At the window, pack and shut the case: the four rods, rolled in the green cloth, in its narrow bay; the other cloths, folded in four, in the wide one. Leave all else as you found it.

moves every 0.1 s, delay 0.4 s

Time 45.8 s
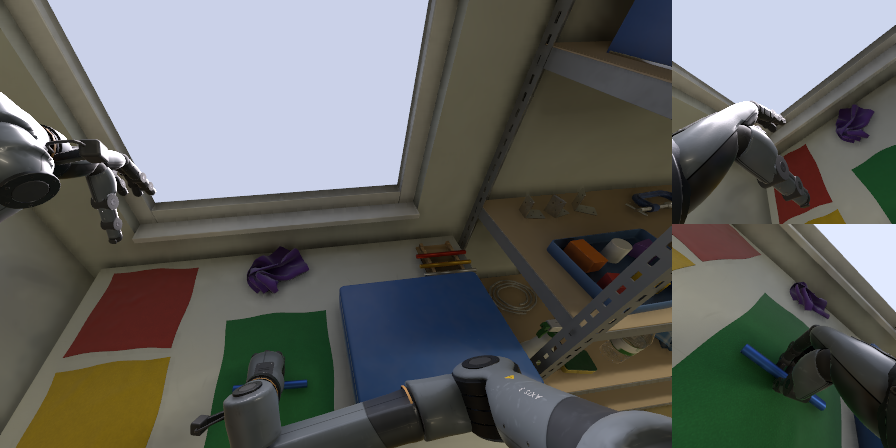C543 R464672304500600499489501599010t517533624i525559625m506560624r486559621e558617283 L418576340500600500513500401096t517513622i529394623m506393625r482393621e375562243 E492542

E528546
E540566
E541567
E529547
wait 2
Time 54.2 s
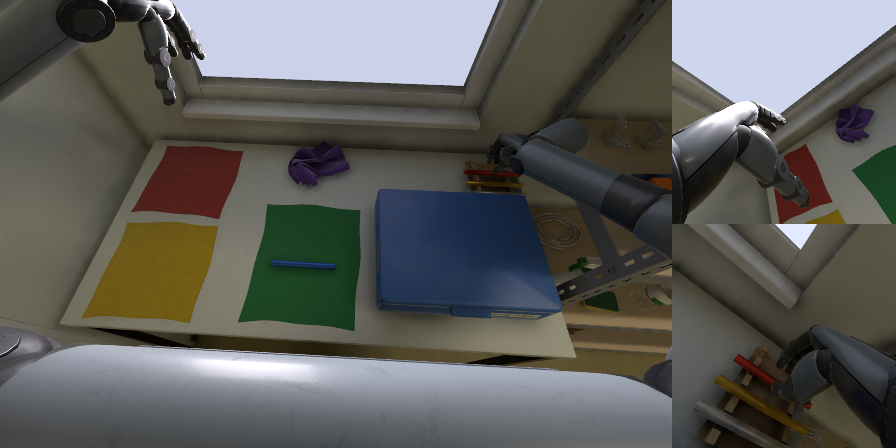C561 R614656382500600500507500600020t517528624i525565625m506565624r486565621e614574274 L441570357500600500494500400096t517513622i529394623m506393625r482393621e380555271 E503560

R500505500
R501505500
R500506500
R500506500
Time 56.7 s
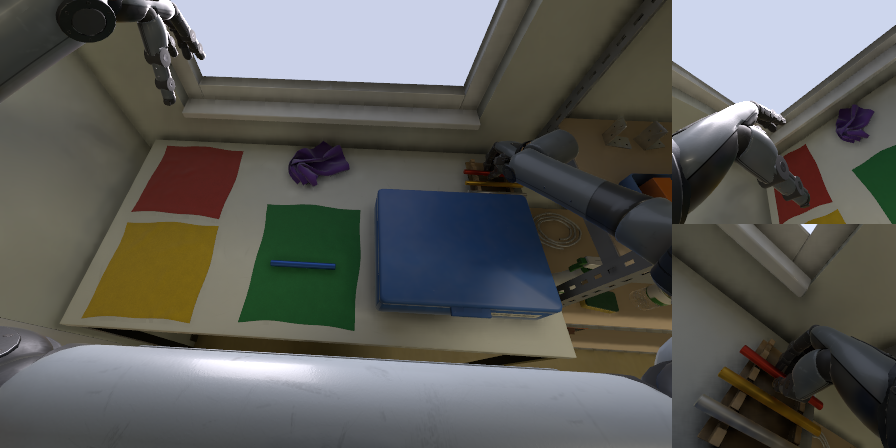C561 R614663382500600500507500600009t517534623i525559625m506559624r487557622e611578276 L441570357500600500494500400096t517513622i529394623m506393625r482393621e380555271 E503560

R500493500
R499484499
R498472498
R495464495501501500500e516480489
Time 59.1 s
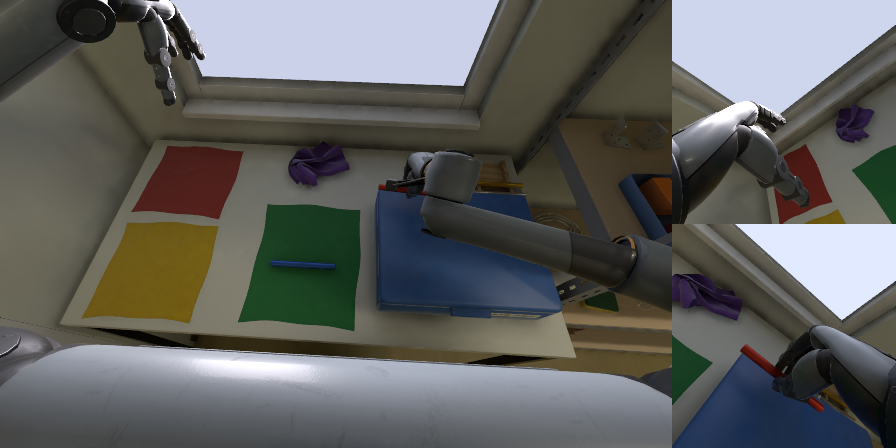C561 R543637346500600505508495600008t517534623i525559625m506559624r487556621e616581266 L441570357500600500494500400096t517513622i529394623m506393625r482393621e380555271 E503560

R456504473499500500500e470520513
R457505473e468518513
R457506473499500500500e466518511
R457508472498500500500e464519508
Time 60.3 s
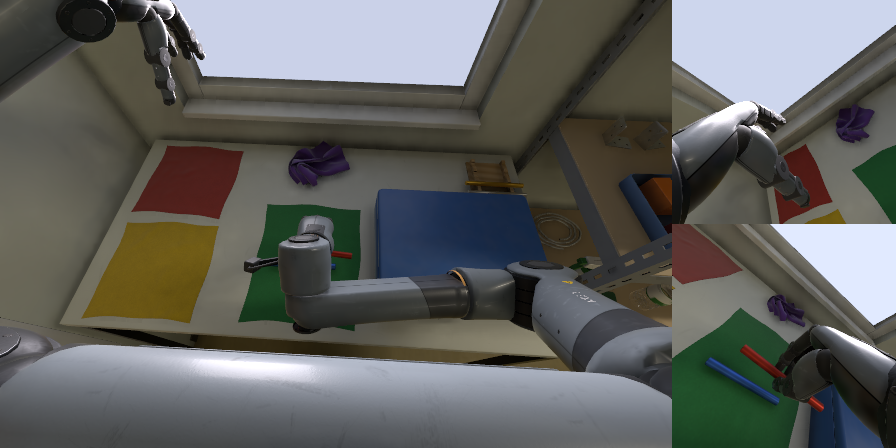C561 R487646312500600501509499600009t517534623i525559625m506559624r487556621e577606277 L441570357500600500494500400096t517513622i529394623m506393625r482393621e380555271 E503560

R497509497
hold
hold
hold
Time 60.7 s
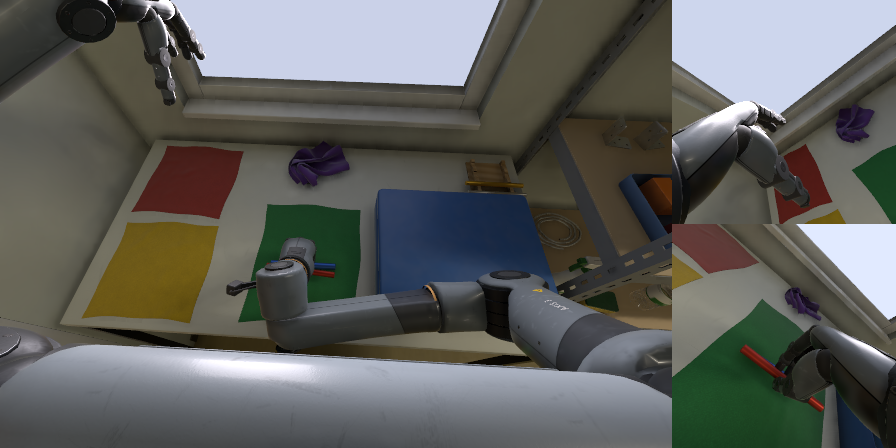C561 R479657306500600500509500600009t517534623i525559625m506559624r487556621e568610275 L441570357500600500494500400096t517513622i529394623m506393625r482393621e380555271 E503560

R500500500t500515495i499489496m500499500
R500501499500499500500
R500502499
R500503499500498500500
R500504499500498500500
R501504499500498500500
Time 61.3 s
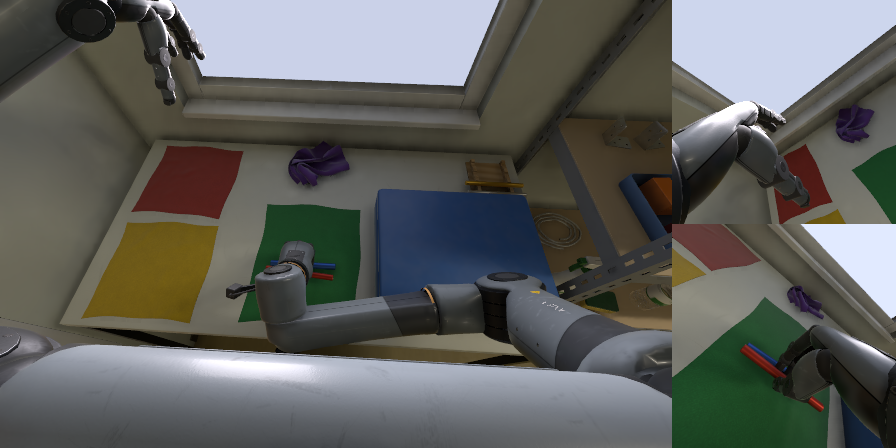C561 R479659306500600500509500600009t517534623i525559625m506559624r487557621e567611274 L441570357500600500494500400096t517513622i529394623m506393625r482393621e380555271 E503560

R500505498500498500500
R500505498500498501500
R500505499
R500505499500499500500
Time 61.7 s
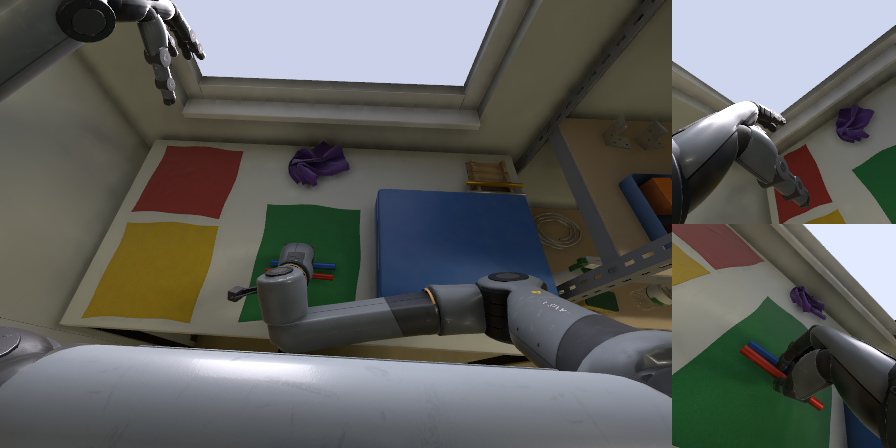C561 R479660306500600500507500600009t517534623i525559625m506559624r487557621e568610274 L441570357500600500494500400096t517513622i529394623m506393625r482393621e380555271 E503560

R500505499
R500505500
R500505500
R500504500
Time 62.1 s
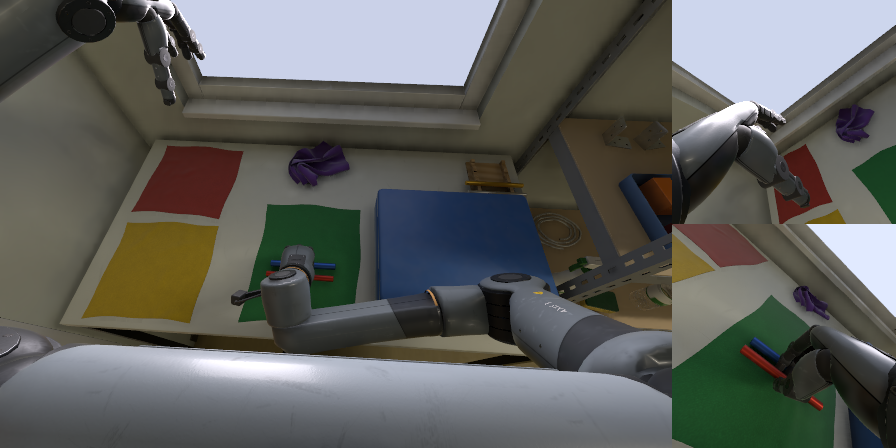C561 R479662305499600500504500600009t517534623i525559625m506559624r487557621e569611274 L441570357500600500494500400096t517513622i529394623m506393625r482393621e380555271 E503560

R501499500
hold
hold
hold
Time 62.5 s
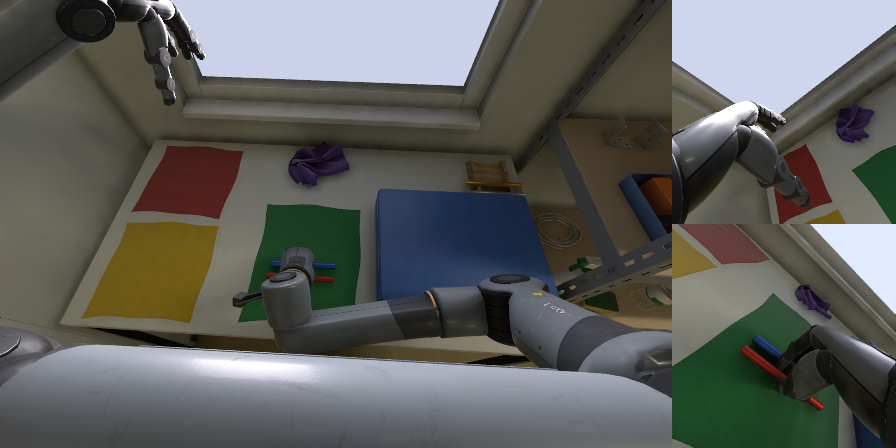C561 R478664305500600500503500600009t517534623i525559625m506559624r487557621e568611273 L441570357500600500494500400096t517513622i529394623m506393625r482393621e380555271 E503560

hold
hold
R500500500t501508498i500494498r500498499
Rt500501500i500499500m500499500r500499500
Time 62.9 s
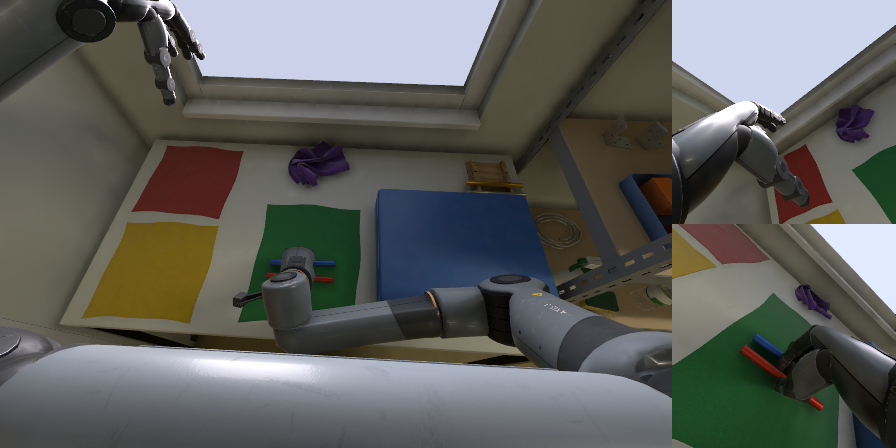C561 R479664305500600500503500600009t517534623i525559625m506559624r487557621e569611273 L441570357500600500494500400096t517513622i529394623m506393625r482393621e380555271 E503560

Rt500499500i500501500m500501500r500501500
Rt500499500i500502500m500502500r500502500
Rt500499500i500502500m500503500r500503500
Rt500497500i500505500m500504500r499507500
Ri500504500
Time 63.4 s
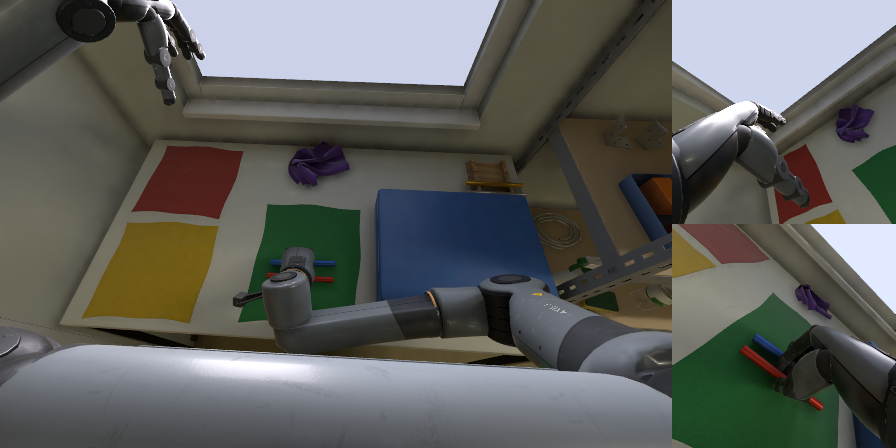C561 R479664305500600500503500600010t517533624i525559625m506559624r487557621e569611273 L441570357500600500494500400096t517513622i529394623m506393625r482393621e380555271 E503560

hold
hold
hold
hold
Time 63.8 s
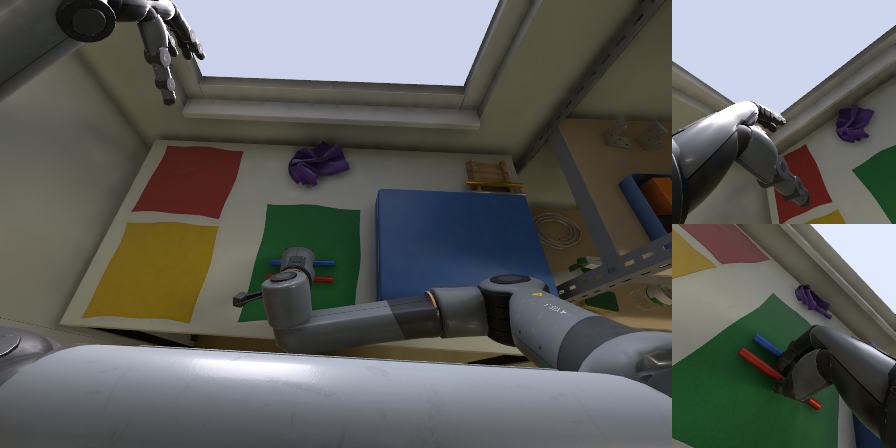C561 R479664305500600500503500600014t517531624i525562625m506562624r486560621e569611273 L441570357500600500494500400096t517513622i529394623m506393625r482393621e380555271 E503560

hold
hold
hold
R500496500
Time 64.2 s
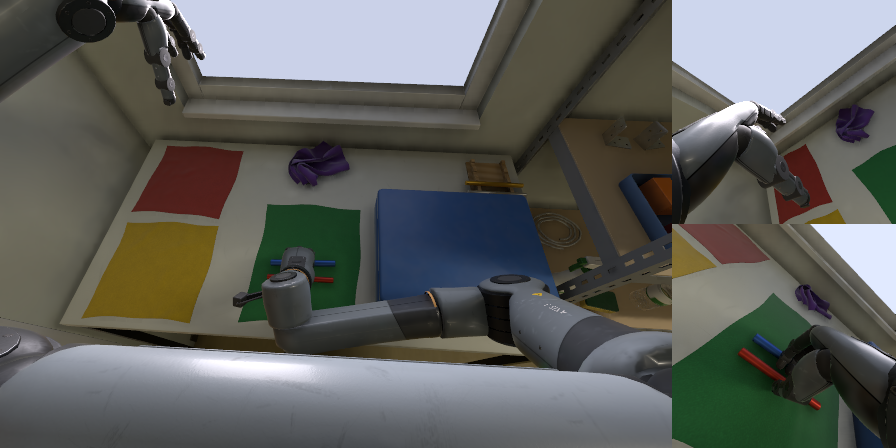C561 R479664305500600500503500600018t517529624i525564625m506564624r486564621e569611273 L441570357500600500494500400096t517513622i529394623m506393625r482393621e380555271 E503560

R500491500
R500485500
R500481499
R500483500
R500488500
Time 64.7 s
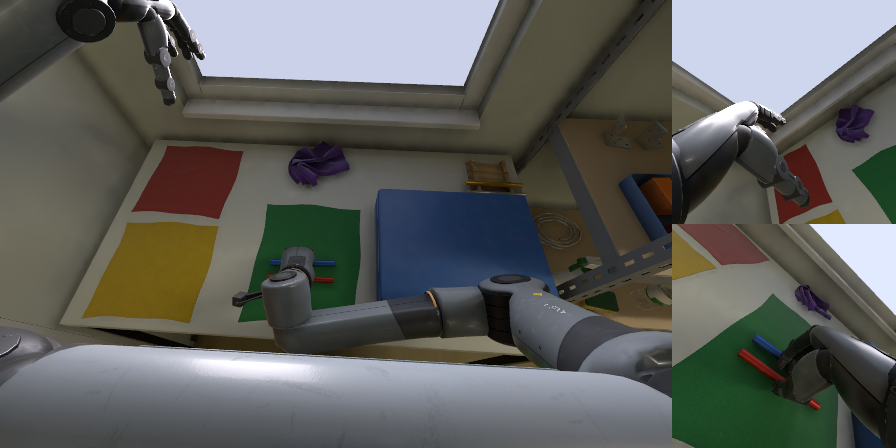C561 R479664305500600500503500600018t517529624i525565625m506564624r486564621e569611273 L441570357500600500494500400096t517513622i529394623m506393625r482393621e380555271 E503560

R500494500
hold
hold
R504495503501500500500t500501500i500499500r500499500
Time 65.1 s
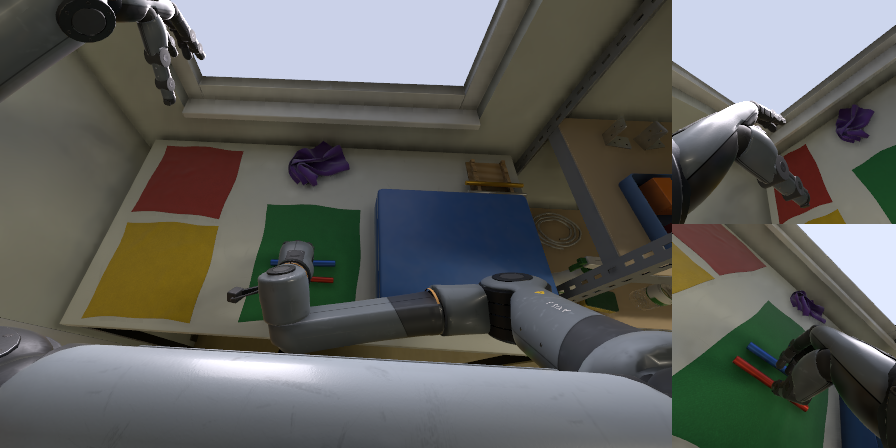C561 R479657305499600500503500600018t517529624i525565625m506564624r486564621e569610274 L441570357500600500494500400096t517513622i529394623m506393625r482393621e380555271 E503560

R509488506502501500500
R515481510503502500500e512493506
R520476514503502500500e516491508
R527475520503502500500e523489506
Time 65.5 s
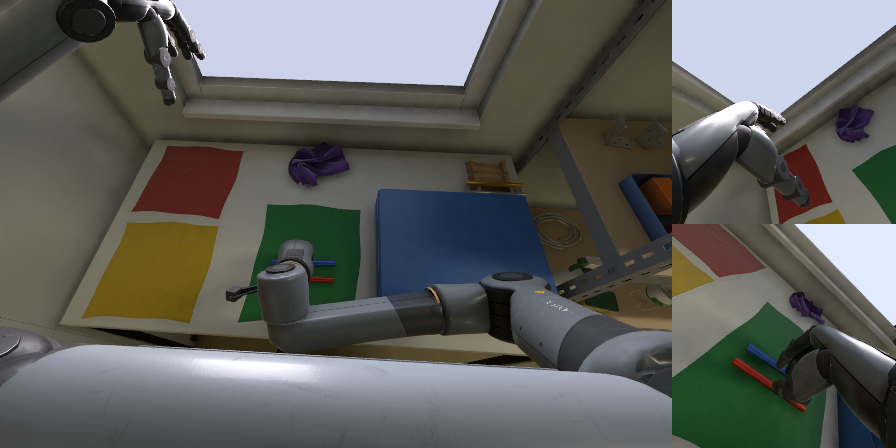C561 R479655305500600500503500600018t517529624i525564625m506564624r486564621e569610274 L441570357500600500494500400096t517513622i529394623m506393625r482393621e380555271 E503560

R534478524502502499500e529487503
R539484526e534485500
R542489526e537484497
R543492526e538482494
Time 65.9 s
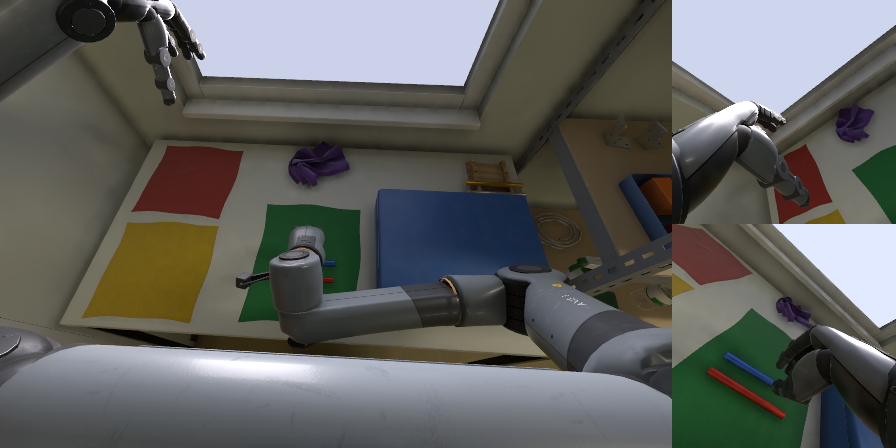C561 R486646310499600504506496600017t517530624i525564625m506564624r486564621e574608276 L441570357500600500494500400096t517513622i529394623m506393625r482393621e380555271 E503560

R543493526e536481492
R543494526e534480491
R544495526e533479489
R544496525e531477488
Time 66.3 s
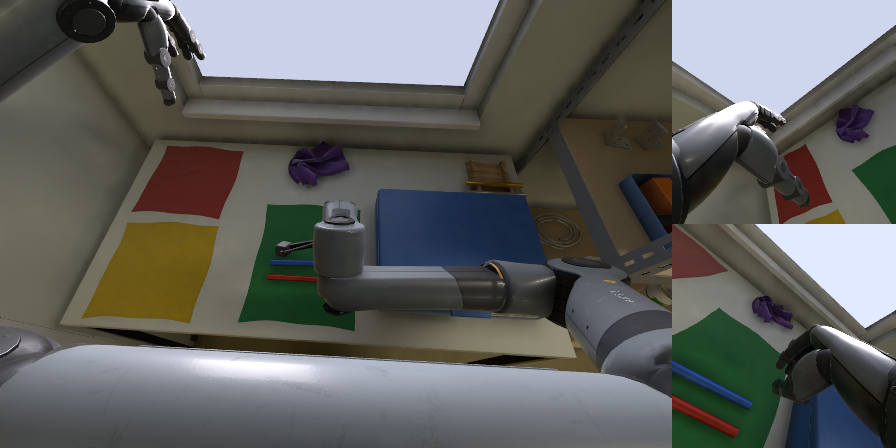C561 R503640321500600505507495600017t517530624i525564625m506564624r486564621e588602276 L441570357500600500494500400096t517513622i529394623m506393625r482393621e380555271 E503560

R544497524e528477487
R545497524e526477486
R545497523501500500500e523477486
R545497523e521476487
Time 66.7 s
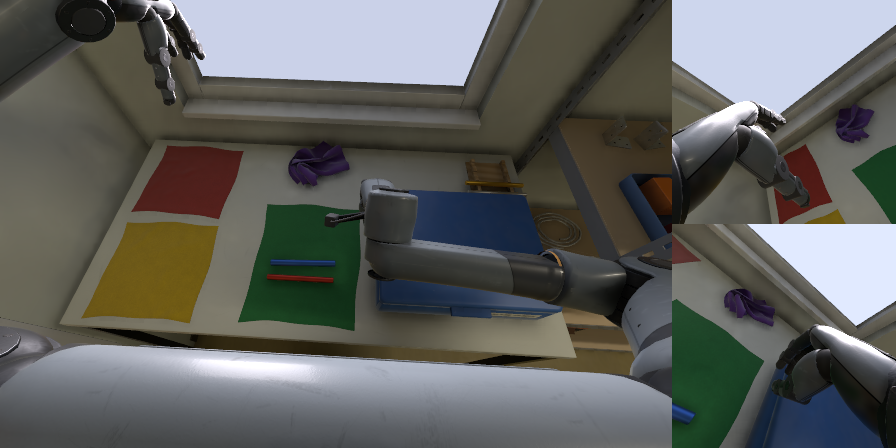C561 R522638333500600505507495600017t517530624i525564625m506564624r486564621e603593272 L441570357500600500494500400096t517513622i529394623m506393625r482393621e380555271 E503560

R545498522
R546499521
R547500519
R547500518
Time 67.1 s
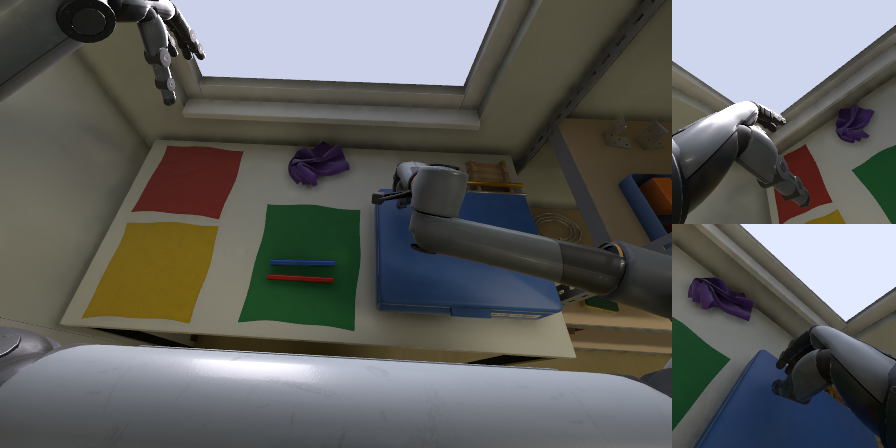C561 R541637343500600505507495600017t517530624i525564625m506564624r486564621e614583266 L441570357500600500494500400096t517513622i529394623m506393625r482393621e380555271 E503560

R547501518
R548502517e508482493
R548502516500500500500
R548502517
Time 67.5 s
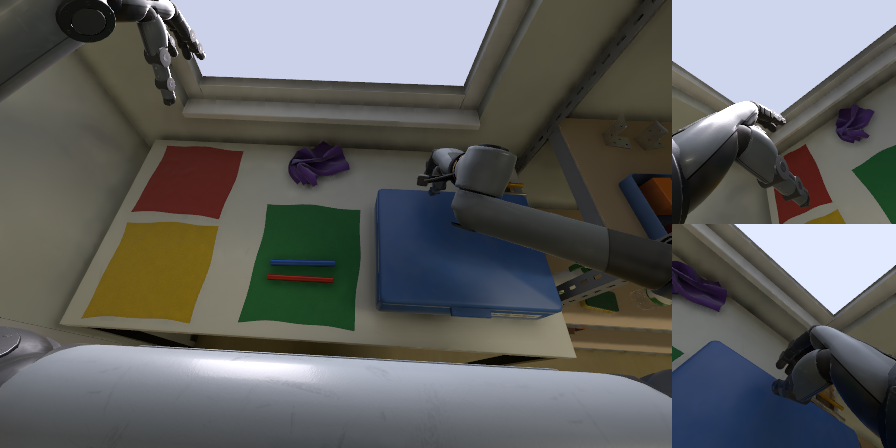C561 R561637352500600505507495600017t517530624i525564625m506564624r486564621e621574261 L441570357500600500494500400096t517513622i529394623m506393625r482393621e380555271 E503560

R547502517500500500500
R547503517
R545506518499500500500
R542514520
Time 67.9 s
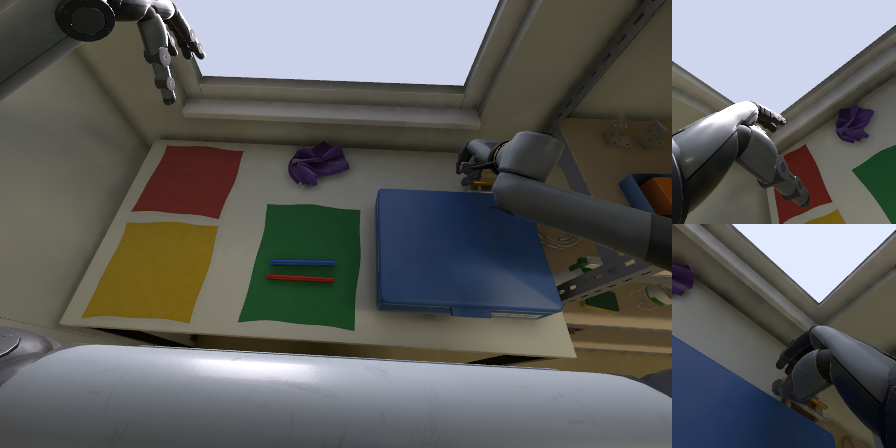C561 R582638359500600505507495600017t517530624i525564625m506564624r486564621e625566257 L441570357500600500494500400096t517513622i529394623m506393625r482393621e380555271 E503560

R536521520499500500500
R525529516498500500500
R515532511
R508527507499500499500e490512513
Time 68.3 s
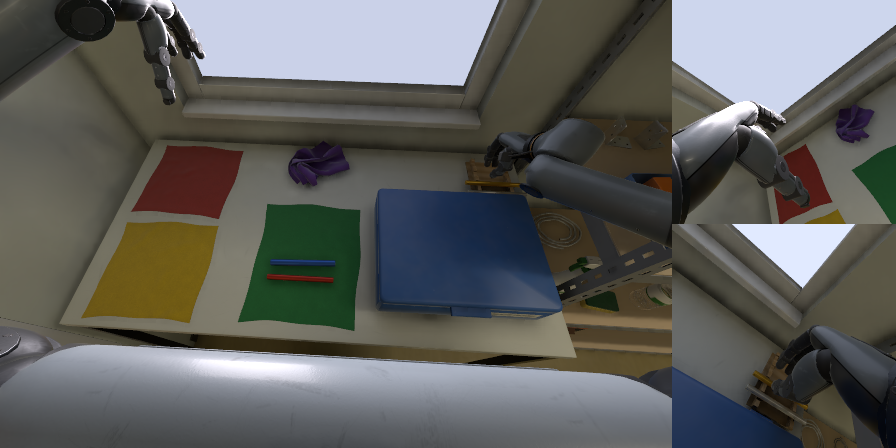C561 R602640367500600504507496600017t517530624i525564625m506564624r486564621e625563258 L441570357500600500494500400096t517513622i529394623m506393625r482393621e380555271 E503560

R505519504
R502509502
R500504500
hold
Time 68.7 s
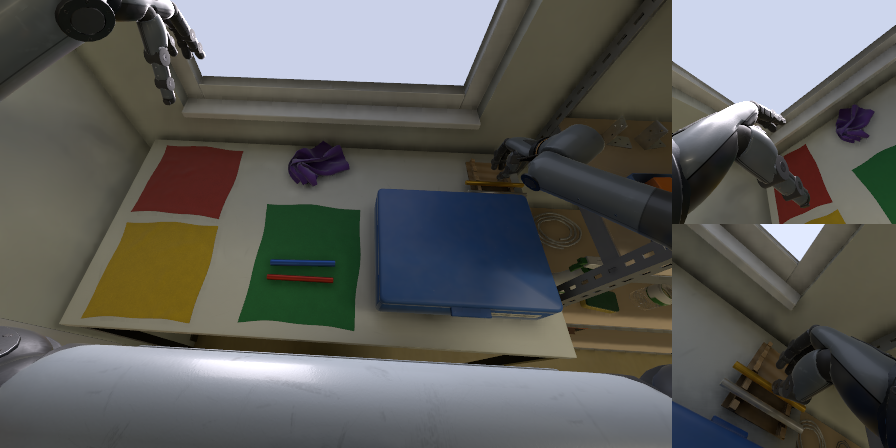C561 R611651372499600501506499600017t517530624i525564625m506564624r486564621e621568265 L441570357500600500494500400096t517513622i529394623m506393625r482393621e380555271 E503560

hold
R500500500499500500500
R500501500
R500502500
R500504499
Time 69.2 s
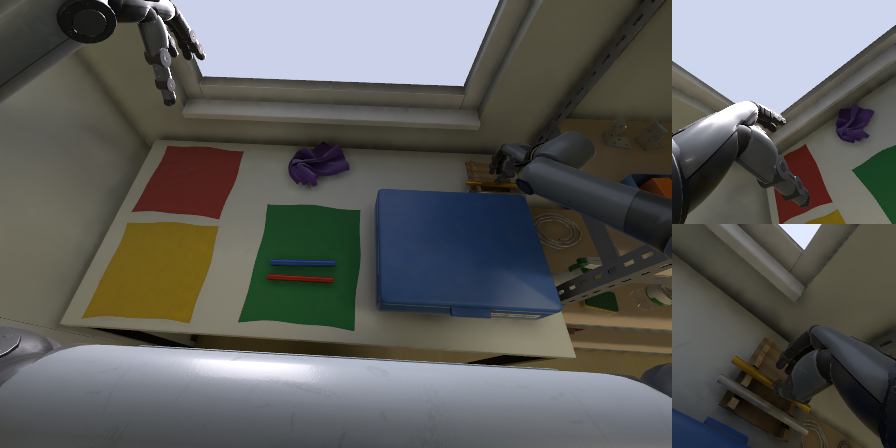C561 R613656374500600501506499600017t517530624i525564625m506564624r486564621e619571267 L441570357500600500494500400096t517513622i529394623m506393625r482393621e380555271 E503560

R500505499
R500506499
R500506499500501500500
R500505499
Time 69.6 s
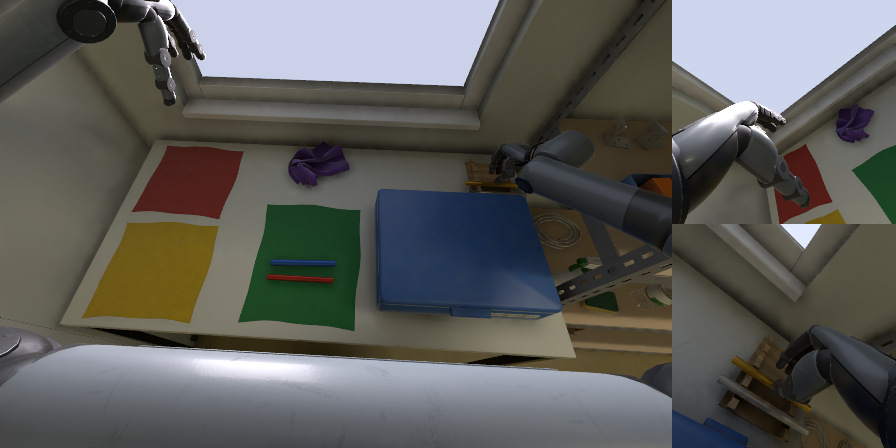C561 R613657374500600500506500600017t517530624i525564625m506564624r486564621e619571268 L441570357500600500494500400096t517513622i529394623m506393625r482393621e380555271 E503560

R500505500
R500505500
R500506499
R500505499
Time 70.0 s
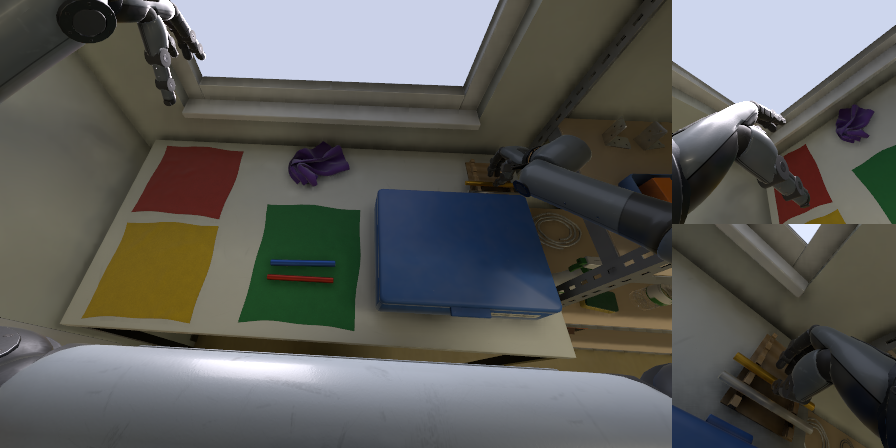C561 R613659373500600500507500600017t517530624i525564625m506564624r486564621e618573268 L441570357500600500494500400096t517513622i529394623m506393625r482393621e380555271 E503560

R500504500
R500503500
hold
hold
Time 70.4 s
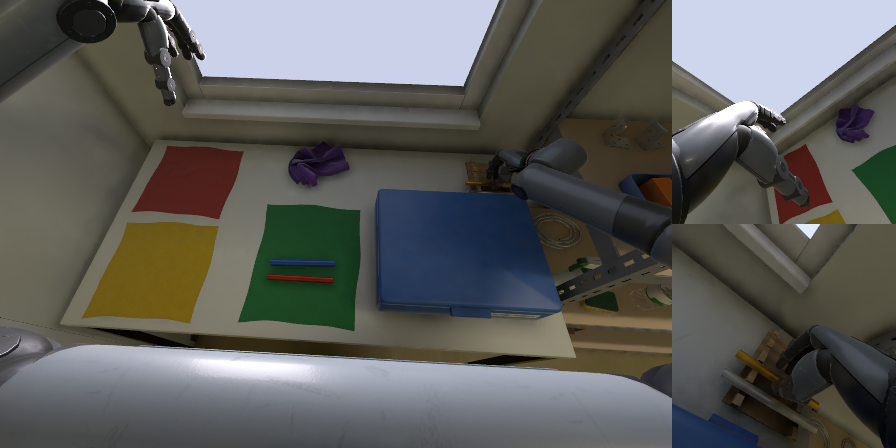C561 R613662373500600500507500600017t517530624i525564625m506564624r486564621e618574268 L441570357500600500494500400096t517513622i529394623m506393625r482393621e380555271 E503560

hold
hold
Rt500503500i500497500m500498500r500498500
Rt500505500i499494500m500495500r500495500
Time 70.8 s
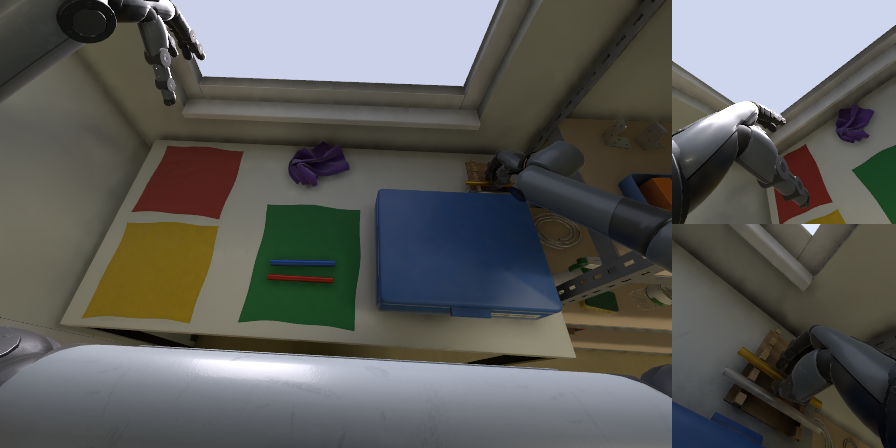C561 R613663373500600500507500600017t517530624i525564625m506564624r486564621e617575268 L441570357500600500494500400096t517513622i529394623m506393625r482393621e380555271 E503560

Rt500505500
Rt500505500i499494500m500495500r500495500
Rt500500499i500499499m500495500r500495500
Rt501506498i500495498m500499499r501494500
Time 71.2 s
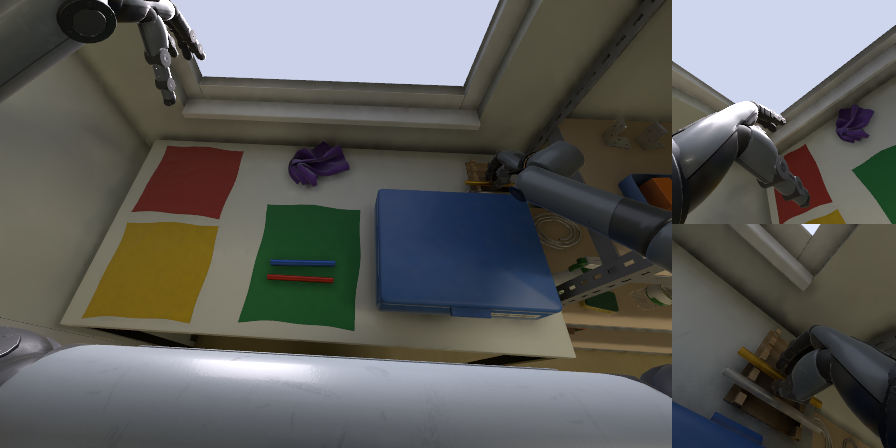C561 R613663373500600500507500600015t517531624i525562625m506563624r486563621e617575268 L441570357500600500494500400096t517513622i529394623m506393625r482393621e380555271 E503560

Rt501513496i499493497m500499499
Rt502519494i499490497m500498498r500497499
Ri499491497r500497499
Rr500496498
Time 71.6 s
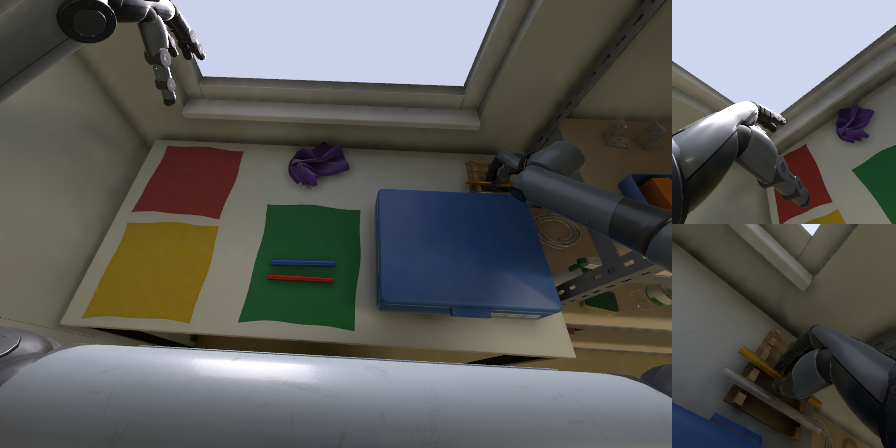C561 R613663373500600500507500600010t517532624i525559625m506558625r487557621e617575268 L441570357500600500494500400096t517513622i529394623m506393625r482393621e380555271 E503560

Ri499490497m500497499
hold
hold
R500494499
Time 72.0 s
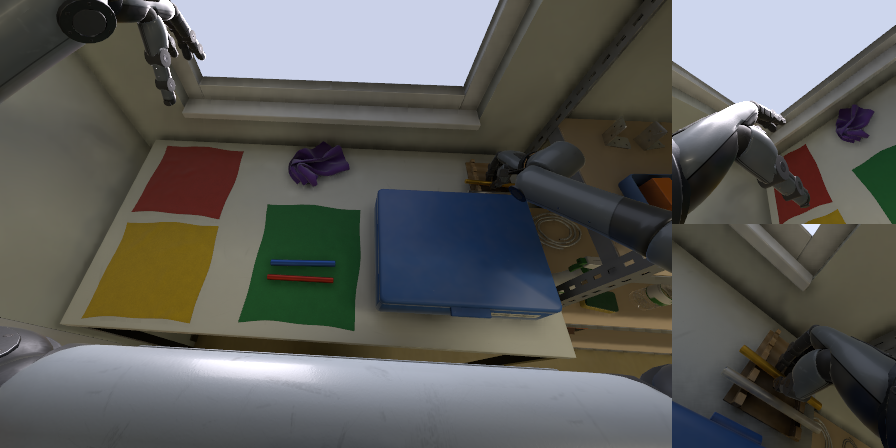C561 R613663373500600500507500600007t517534624i525558625m506558624r487556622e617575268 L441570357500600500494500400096t517513622i529394623m506393625r482393621e380555271 E503560

R500485499
R498474498
R495465496501500500500i499489496m500496499r500499500
R490460492503501500500m500498499
R483460487504501500500t500493503i500500501m500500501r500500501
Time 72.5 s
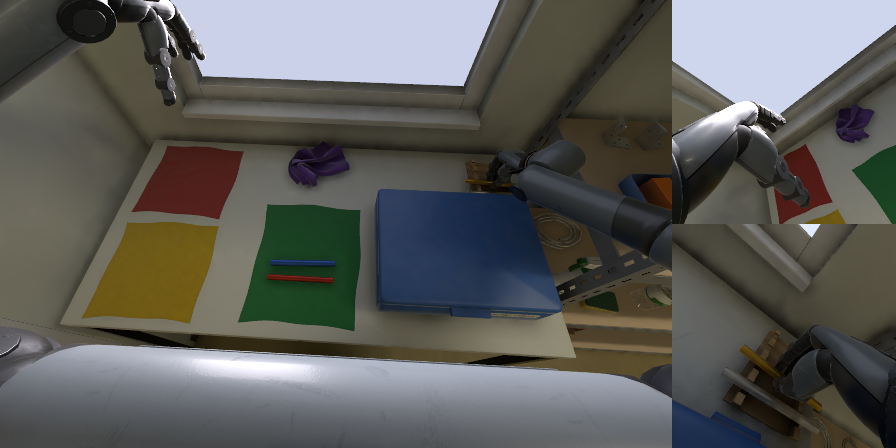C561 R613661373500600500507500600007t517535624i525558625m506558624r487555621e617574268 L441570357500600500494500400096t517513622i529394623m506393625r482393621e380555271 E503560

R480472487t500496503i500498501m500498502
R487489493t500498502m500498501r500499500
Rt500502501m500496501r500499500
Rt501506498i500495498m500498499
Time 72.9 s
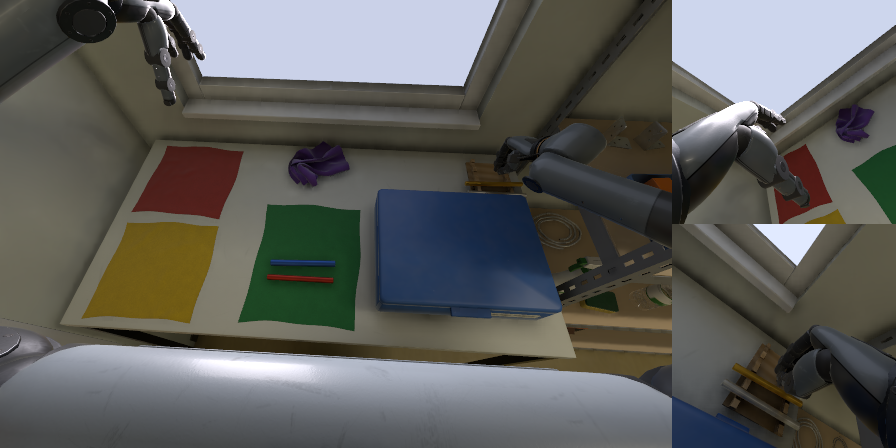C561 R610646370501600503508497600000t517544621i524554624m506555623r487553620e622567263 L441570357500600500494500400096t517513622i529394623m506393625r482393621e380555271 E503560

Rt501511496i499492497m500497498
Rt502514495i499491497m500496498
Rt501508497i500494498m500498499
R501501501t501504499i500497499m500501500r500502500
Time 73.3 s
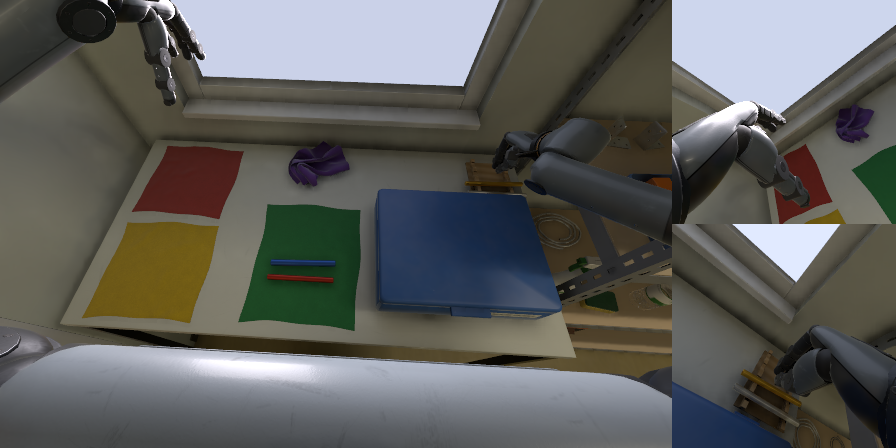C561 R605641368501600504508496600000t517540624i524553625m506552625r487552621e625564259 L441570357500600500494500400096t517513622i529394623m506393625r482393621e380555271 E503560

R503503502t501495500i501508501m500506500r499507500
R506506504499499500500t500488500i501511500m500509500r499508499
R508509506498498500500t500487501i501512501m500511501r499508500
R509512506i501507500r499508500
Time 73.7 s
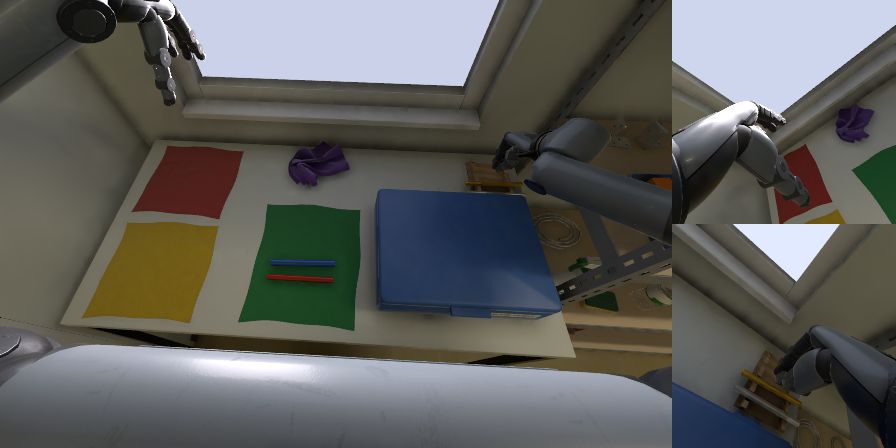C561 R605641368500600504508496600000t516543623i524552625m506551624r487551621e625564259 L441570357500600500494500400096t517513622i529394623m506393625r482393621e380555271 E503560

R510515506499498500500t500496500i500503499
R508517505
R507518505499500500500
R506519502
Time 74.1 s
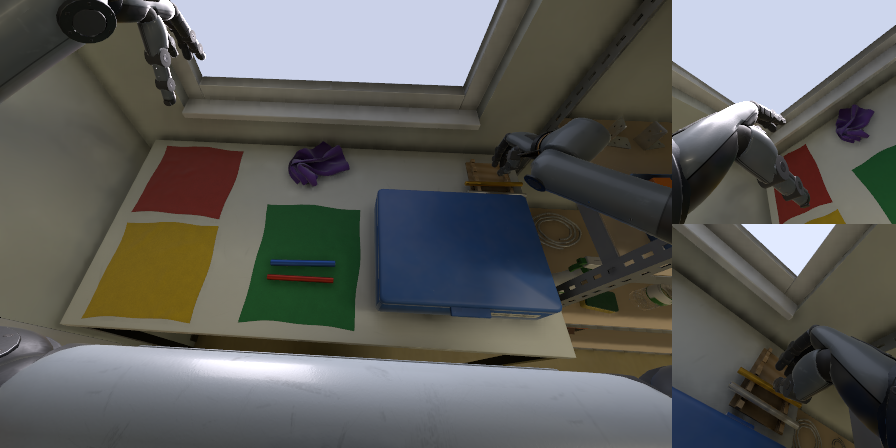C561 R608644370500600502506498600014t516532623i525563626m506562625r486560620e624565261 L441570357500600500494500400096t517513622i529394623m506393625r482393621e380555271 E503560

R505516502499500500500
R503513500
R501509501
hold
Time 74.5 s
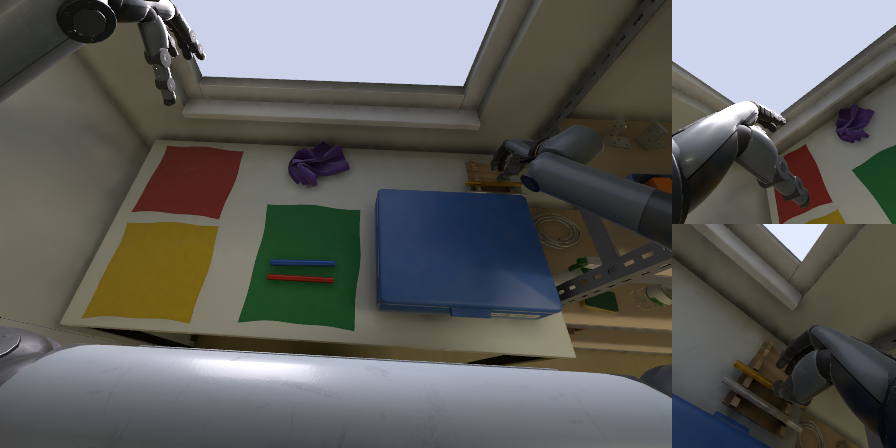C561 R611652372500600501505499600018t516530623i525564624m506564625r486565621e621569265 L441570357500600500494500400096t517513622i529394623m506393625r482393621e380555271 E503560

hold
R500500499
hold
R500500500
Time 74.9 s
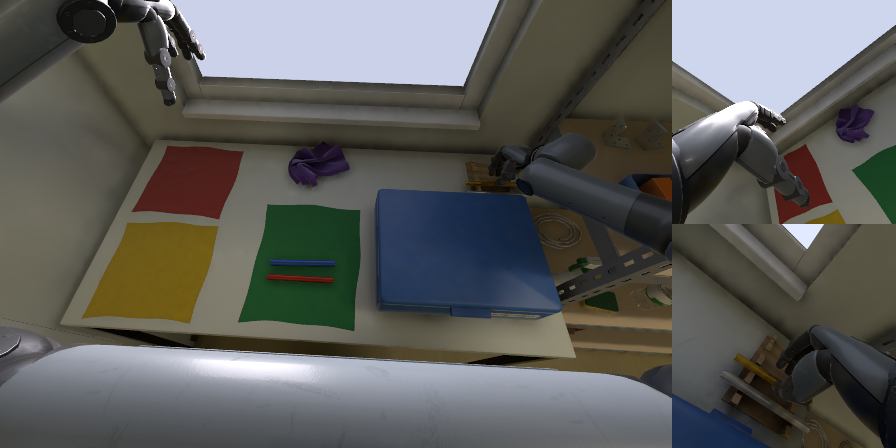C561 R612657372500600500505500600018t516530623i525564624m506564625r486565621e619572266 L441570357500600500494500400096t517513622i529394623m506393625r482393621e380555271 E503560

hold
R500502500
R500504500
R500505500
R500505500
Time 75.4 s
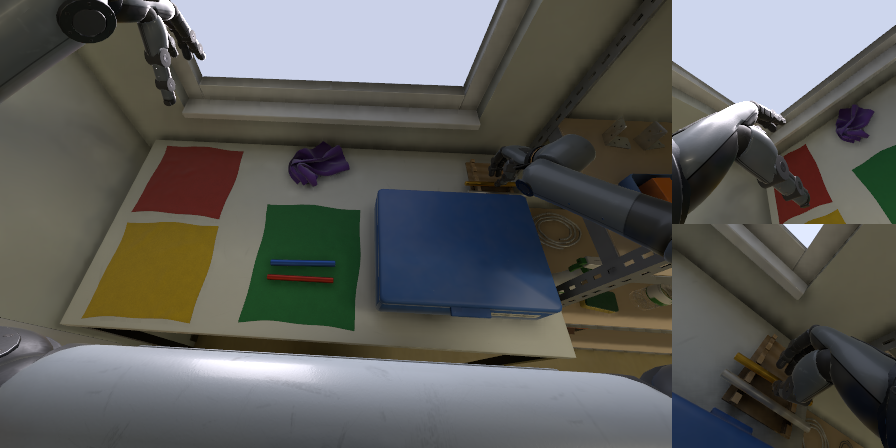C561 R613657372500600500505500600018t516530623i525564624m506564625r486565621e619572266 L441570357500600500494500400096t517513622i529394623m506393625r482393621e380555271 E503560

R500506500
R500506500
R500506500
R500506500
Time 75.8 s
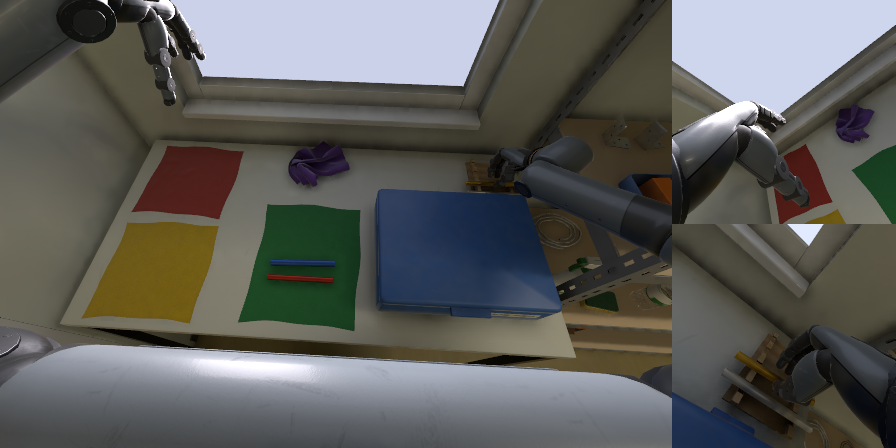C561 R613659372500600500505500600018t516530623i525564624m506564625r486565621e619573267 L441570357500600500494500400096t517513622i529394623m506393625r482393621e380555271 E503560

R500506500
R500505500
R500505500
R500504500
